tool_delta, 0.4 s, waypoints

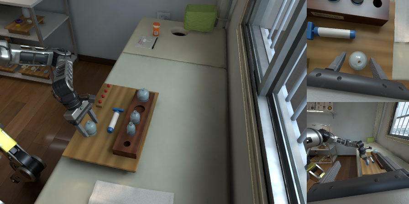R -418 529 331, 26 7 96, 94 -25 -24, 110. L -225 771 633, 39 91 -14, -33 0 -94, 71. Base. Camera 1510, 3 69 72, 100 -5 0

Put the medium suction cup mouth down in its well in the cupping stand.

R500500500 L500500500500500500469 B500500500
